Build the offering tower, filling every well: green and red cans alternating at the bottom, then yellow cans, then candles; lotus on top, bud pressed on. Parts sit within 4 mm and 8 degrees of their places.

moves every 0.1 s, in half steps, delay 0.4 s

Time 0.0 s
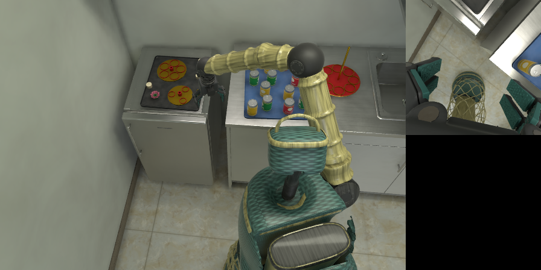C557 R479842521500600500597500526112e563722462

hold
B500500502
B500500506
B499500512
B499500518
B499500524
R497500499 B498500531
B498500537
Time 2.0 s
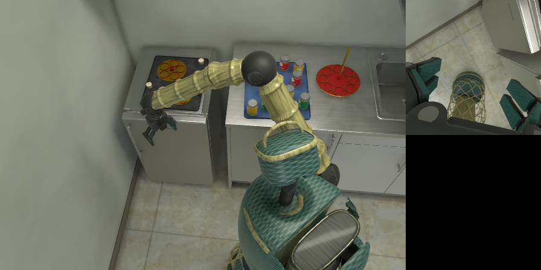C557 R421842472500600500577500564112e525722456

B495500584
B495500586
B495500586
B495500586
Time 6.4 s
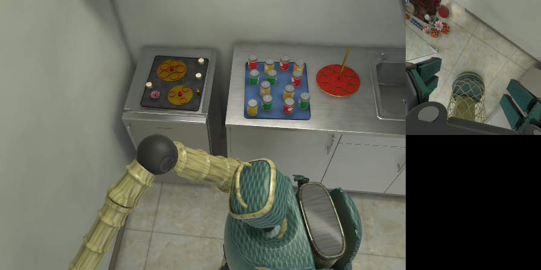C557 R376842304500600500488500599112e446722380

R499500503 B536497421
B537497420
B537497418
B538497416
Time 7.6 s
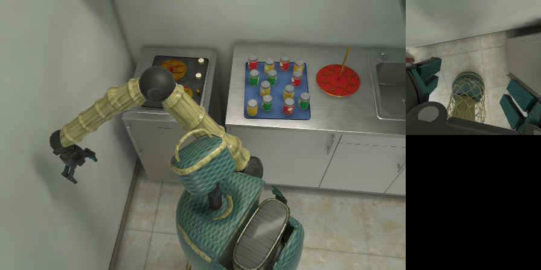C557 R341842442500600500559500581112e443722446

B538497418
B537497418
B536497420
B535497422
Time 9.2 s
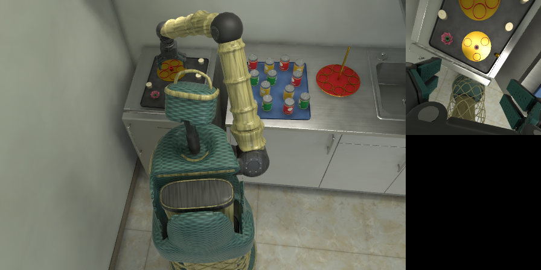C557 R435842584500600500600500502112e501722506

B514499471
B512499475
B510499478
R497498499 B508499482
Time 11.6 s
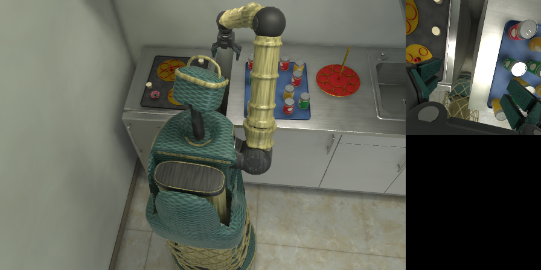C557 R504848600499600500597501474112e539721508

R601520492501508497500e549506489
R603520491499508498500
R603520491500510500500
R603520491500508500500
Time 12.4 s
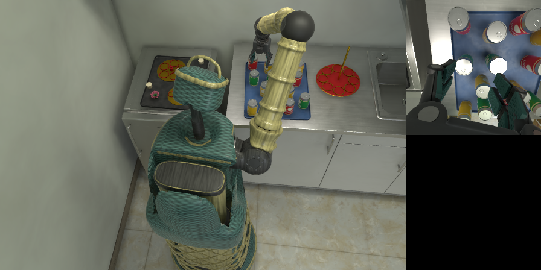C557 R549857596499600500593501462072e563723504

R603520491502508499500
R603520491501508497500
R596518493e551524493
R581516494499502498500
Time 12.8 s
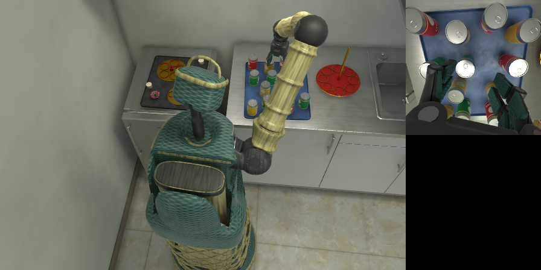C557 R568861595500600500591500458072e575727502

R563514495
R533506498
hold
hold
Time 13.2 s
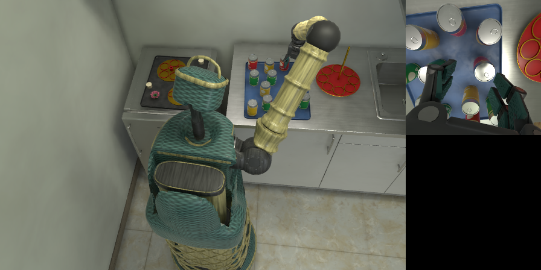C557 R592865593500600500588500453072e586732499

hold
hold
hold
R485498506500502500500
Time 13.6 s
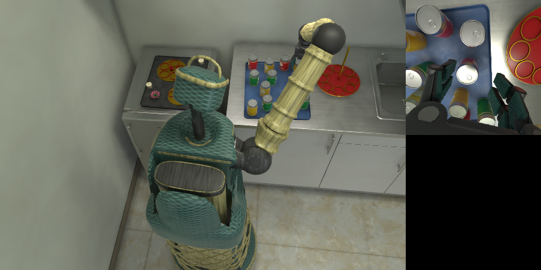C557 R599867593500600500588500453072e591734499

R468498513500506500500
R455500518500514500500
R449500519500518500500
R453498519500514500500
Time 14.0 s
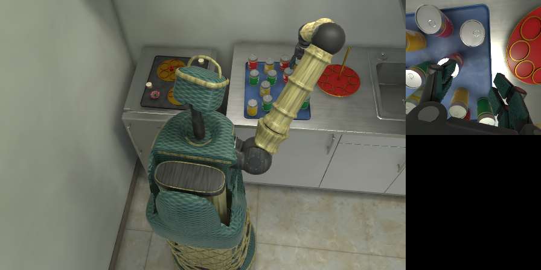C557 R599867593500600500588500453072e590734499

R464498513500508500500
R479500507
hold
hold
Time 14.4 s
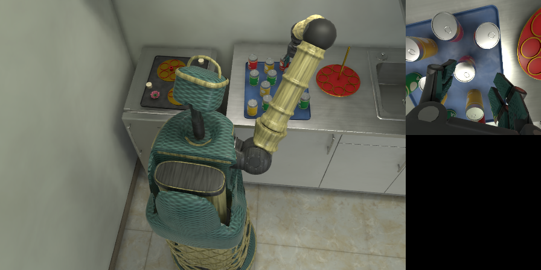C557 R589867597500600500583500444072e583733503

hold
R501518497
R500540496
R500554496e512522521
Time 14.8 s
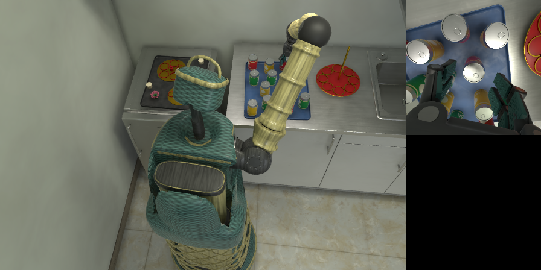C557 R585867598500600500582500442072e579732506

R499552498
R499536498
R499520498502500499460
R497510499502500499460
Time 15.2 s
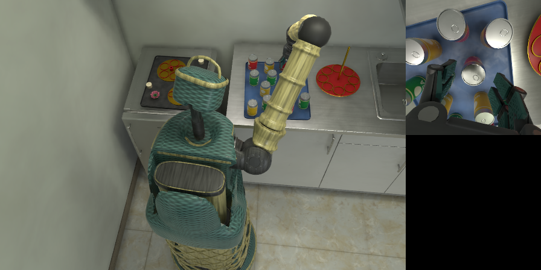C557 R585872597500600500582500442072e580734508

R498506501500500500460
R500502500500500500460
R500502500500500500490
R500502500500500500490
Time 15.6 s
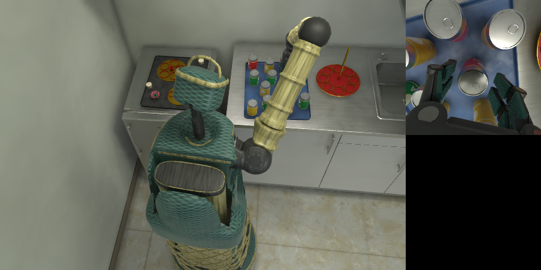C557 R586880597500600500582500442068e581737511

R500502500500500500490
hold
hold
hold
R500476500
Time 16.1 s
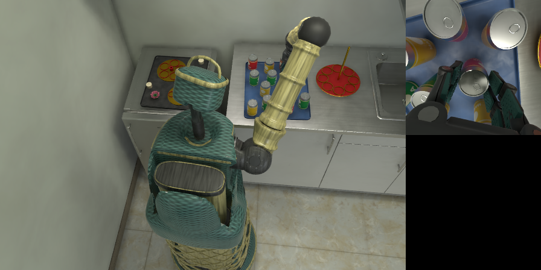C557 R585880597500600500582500442051e581737512

R500448500
R499414498
R499394498e498462446
R508394502
R524408507
R553428517
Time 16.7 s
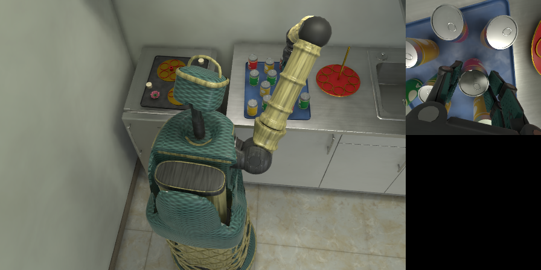C557 R586873597500600500582500442051e581735509

R577446524
R597470527
R605488529500498500500e552536508
R608496530e555544513
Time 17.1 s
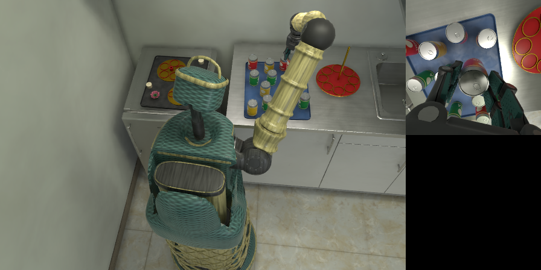C557 R589852598500600501582500442051e580728498

R609500529502498499500
R608502530502498499500
R607502528501498497500
R608504527501498497500
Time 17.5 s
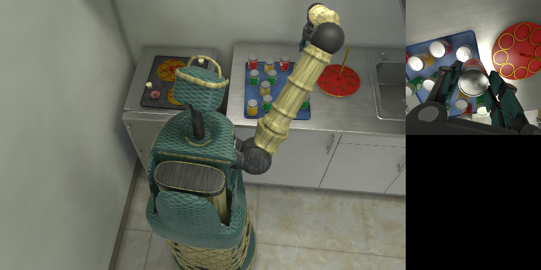C557 R610846604499600500582500443051e589733498

R608504523501498497500
R609502515e543558520
R609502504502498499500
R604504486502496499500
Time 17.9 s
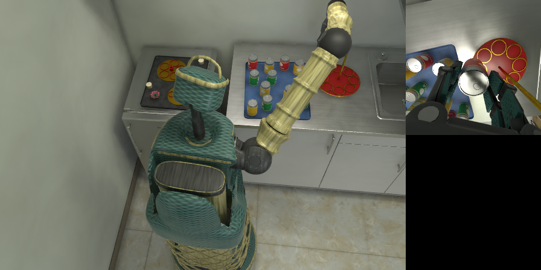C557 R634847610499600500583500444051e599744503

R592510472
R569526469
R549548473
R529570482
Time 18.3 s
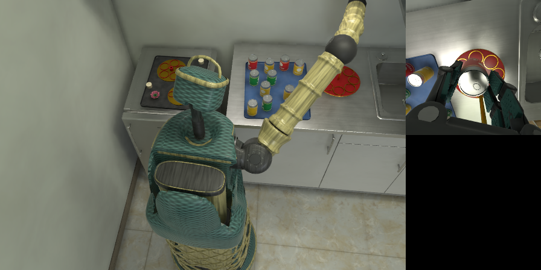C557 R659848612499600500584501446051e608756507

R514578492
R503572496
R497554499
R496528497e508514502
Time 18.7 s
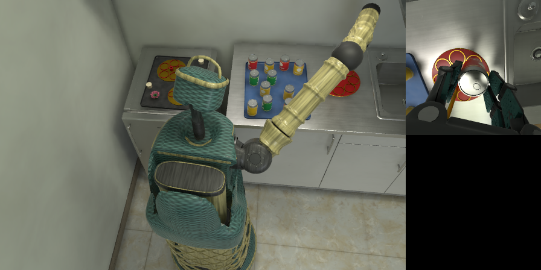C557 R673856606500600501584501446051e616763505

Re505504497
R497496499500500500500
hold
R496498500
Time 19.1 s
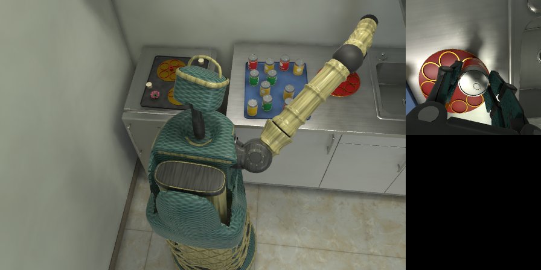C557 R674871606500600500584500446051e618770507

R492504498
R485512494
R485516494
R488516495
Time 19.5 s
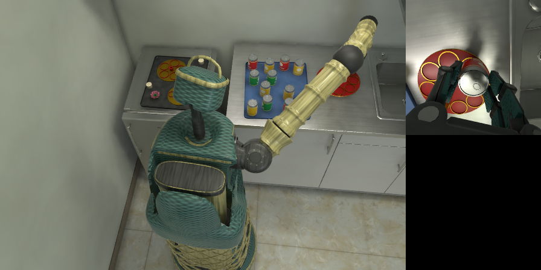C557 R674871605500600500584500446051e619770507

R494514497
R497510499
R497504499
R497500499500500500515
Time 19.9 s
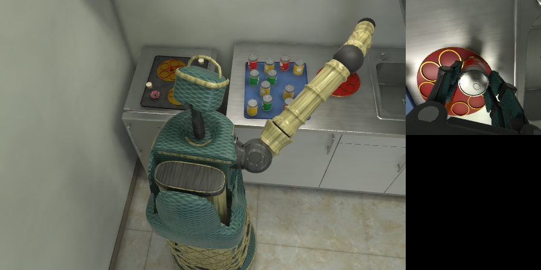C557 R672874605500600500584500446051e618770507

hold
hold
hold
R500494500
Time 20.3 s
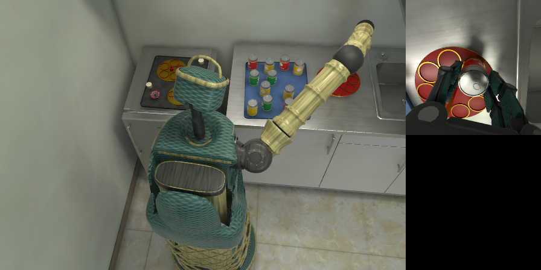C557 R671876604500600500584500446051e619770507

R497470499
R497442499
R497412499e492468482
R496396500e489464481
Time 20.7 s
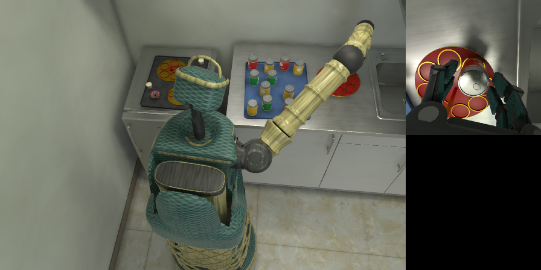C557 R672876604500600500584500446066e619770507

R488398507e483464486
R477414513
R460442522498498501500
R443470529500496500500
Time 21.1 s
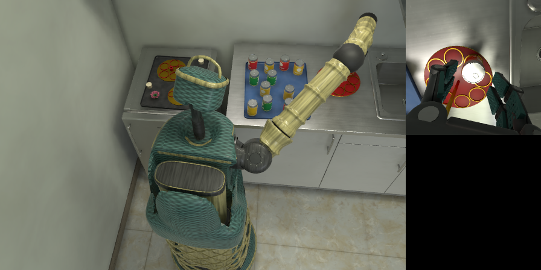C557 R672865604500600500584500446066e617766505

R421498530499494498500
R403516524500492500506
R392520511500492500500e470468500
R390520499500492500500e472464490
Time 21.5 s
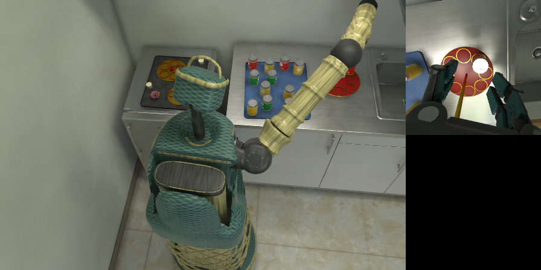C557 R665847608500600500585501447066e613759503

R390518487500490500500e473460488
R390520483501490502500
R391520480499490503500
R392520477498490501500
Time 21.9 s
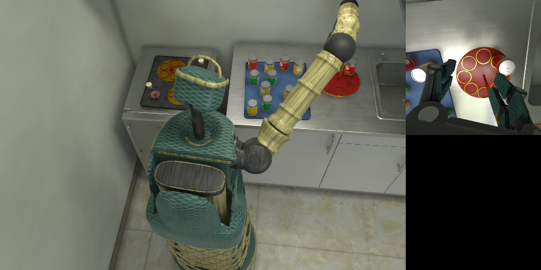C557 R644850612501600500588500452072e606752505

R393520476500492500500
R392520477501492502500e468472492
R392518477499490503500e470476496
R393518476498490501500e466476500
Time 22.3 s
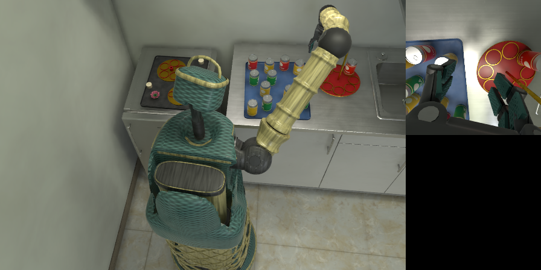C557 R621855608500600500591500459072e599744503

R392520477498490501500
R392522477501492502500
R392520477501492502500
R396518477
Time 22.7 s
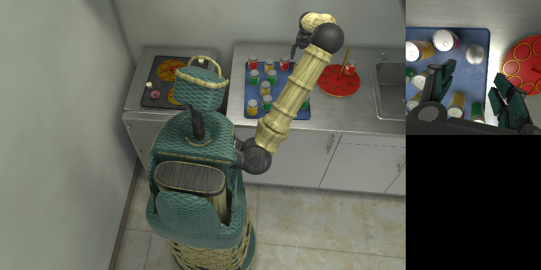C557 R598859603500600500594500465072e591737502

R412516482498496501500
R431512488
R464508492e490498503
R489502497
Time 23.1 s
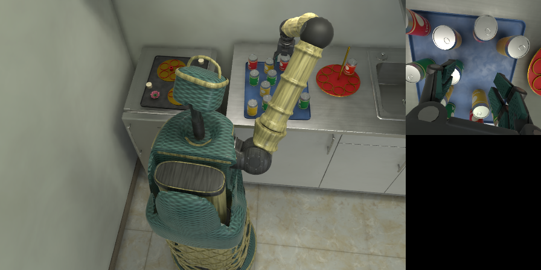C557 R574864598500600501596500471072e581731504

hold
hold
hold
hold
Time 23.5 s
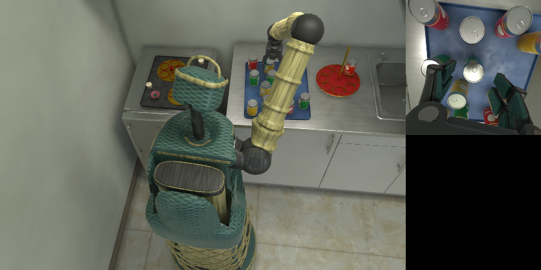C557 R562866596501600500596499472072e573729506

hold
R498500501
hold
R497498499
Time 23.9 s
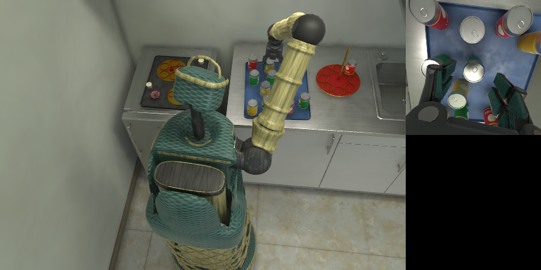C557 R562866596500600500596500472072e574729506

hold
hold
R501520497
R502540495
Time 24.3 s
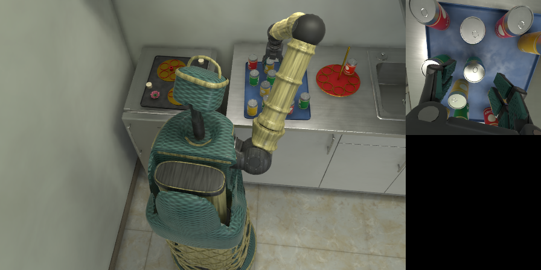C557 R562866596500600500596500472072e574729506

R503554496
R502554499
R499540498
R499522498502500499460
